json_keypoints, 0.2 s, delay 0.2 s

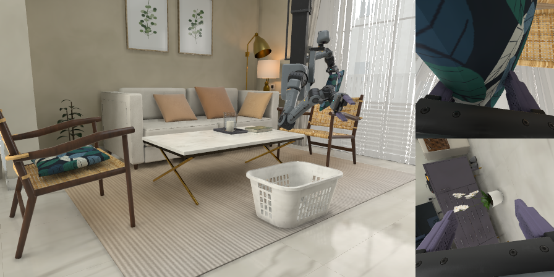R 397 -698 683, 55 -70 -46, -28 36 -89, 94. L 230 818 897, 32 45 -84, -82 58 -1, 69. Base. Camera 429 -2432 815, -44 88 -18, 89 45 1
{"right": {"points": [331.5, -614.1, 738.3, 413.5, -718.6, 733.9, 381.2, -677.5, 632.6]}, "left": {"points": [191.9, 764.7, 997.0, 194.1, 844.1, 896.5, 266.9, 792.6, 897.0]}, "base": [0.0, 0.0, 0.000]}

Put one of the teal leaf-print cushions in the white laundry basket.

{"right": {"points": [331.3, -614.9, 738.6, 413.3, -719.4, 734.3, 380.9, -678.4, 632.9]}, "left": {"points": [191.8, 763.7, 997.4, 197.1, 840.8, 897.0, 263.1, 794.1, 897.3]}, "base": [-12.1, -41.9, -0.012]}
